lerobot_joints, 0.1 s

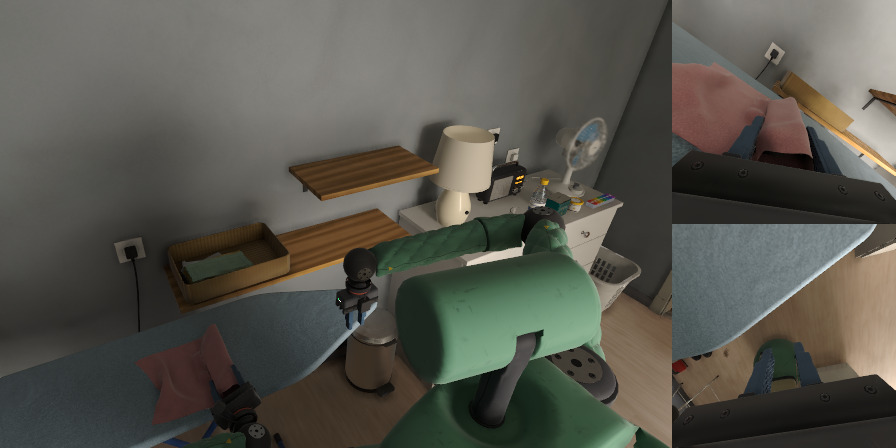R joints 91 53 -101 126 -96 81 74, 612 -189 83, 0 0 -100, 0 -100 0, 29. L joints 61 53 -107 129 -42 -85 -50, 660 186 13, 100 0 -1, 0 -92 38, 57. Torso joints 724. Base. Camera -119 344 975, 72 -45 -53, -50 -86 4
{"right_j1.pos": 91.4, "right_j2.pos": 52.6, "right_j3.pos": -101.3, "right_j4.pos": 125.9, "right_j5.pos": -95.9, "right_j6.pos": 81.3, "right_j7.pos": 73.5, "right_grip.pos": 26, "left_j1.pos": 61.2, "left_j2.pos": 52.6, "left_j3.pos": -106.9, "left_j4.pos": 128.6, "left_j5.pos": -41.8, "left_j6.pos": -85.3, "left_j7.pos": -49.7, "left_grip.pos": 52, "t1.pos": 724.5, "forward.pos": 0.0, "left.pos": 0.0, "turn_left.pos": 0.0}

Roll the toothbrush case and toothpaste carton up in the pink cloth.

{"right_j1.pos": 91.3, "right_j2.pos": 52.6, "right_j3.pos": -101.3, "right_j4.pos": 125.8, "right_j5.pos": -95.9, "right_j6.pos": 81.3, "right_j7.pos": 73.5, "right_grip.pos": 26, "left_j1.pos": 60.1, "left_j2.pos": 53.3, "left_j3.pos": -105.2, "left_j4.pos": 128.8, "left_j5.pos": -42.2, "left_j6.pos": -84.5, "left_j7.pos": -44.4, "left_grip.pos": 48, "t1.pos": 724.5, "forward.pos": 0.0, "left.pos": 0.0, "turn_left.pos": 0.0}
